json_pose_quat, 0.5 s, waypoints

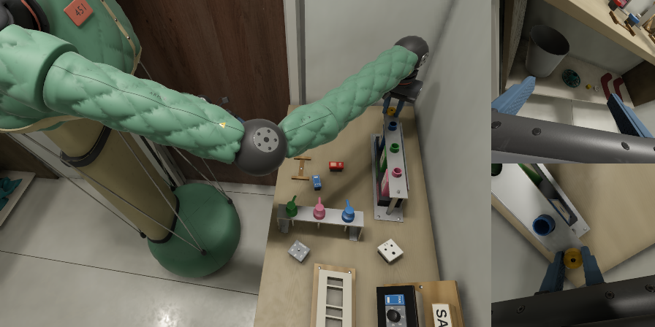R 918 35 944, -1 0 -100, -85 52 0, 25. L 397 130 756, 79 -43 -44, -31 -89 33, 110. Base. Camera 640 -683 1693, -19 57 -80, 98 8 -17
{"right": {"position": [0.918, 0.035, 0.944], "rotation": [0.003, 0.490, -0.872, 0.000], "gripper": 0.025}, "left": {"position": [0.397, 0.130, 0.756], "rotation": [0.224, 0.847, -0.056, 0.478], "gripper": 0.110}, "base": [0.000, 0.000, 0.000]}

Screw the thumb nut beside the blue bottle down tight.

{"right": {"position": [0.918, 0.035, 0.945], "rotation": [0.002, 0.739, -0.674, -0.001], "gripper": 0.038}, "left": {"rotation": [0.223, 0.847, -0.056, 0.478]}}
